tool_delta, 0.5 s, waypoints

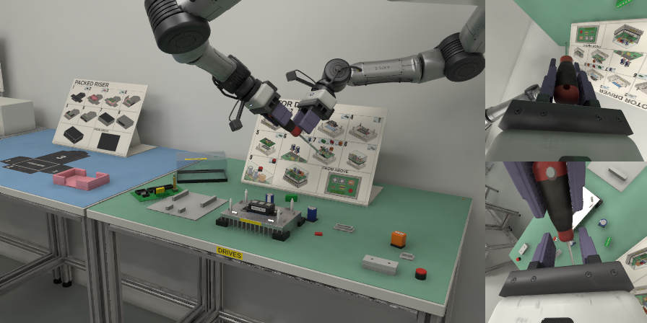R 158 255 1216, -55 73 -40, -37 22 90, 42. L 103 229 1200, 75 65 14, -37 23 90, 33. Base. Camera 1349, 0 28 96, 100 -1 0

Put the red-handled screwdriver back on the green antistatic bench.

R500500516500500500474 L499499500501501501487 B500500500
